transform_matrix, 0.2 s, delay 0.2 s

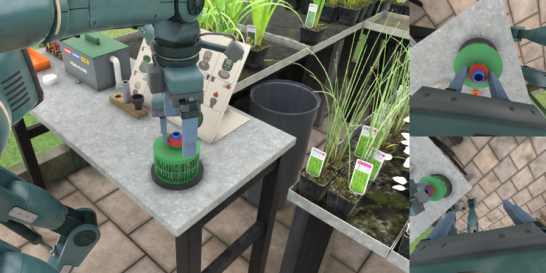R 397 -273 1077, 0 0 -100, 0 -100 0, 110. L 447 -55 897, 0 0 -100, -97 22 0, 48. Base. Camera 275 -745 1409, 27 77 -58, 95 -32 2
right matrix: 1.000 0.000 0.000 0.397 0.000 -1.000 0.000 -0.273 0.000 0.000 -1.000 1.077; gripper: 0.110
left matrix: -0.222 -0.975 -0.002 0.447 -0.975 0.222 -0.001 -0.055 0.001 0.002 -1.000 0.897; gripper: 0.048
base: 0.000 0.000 0.000

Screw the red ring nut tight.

left matrix: -0.226 -0.974 -0.005 0.447 -0.974 0.226 0.000 -0.055 0.001 0.005 -1.000 0.897; gripper: 0.035
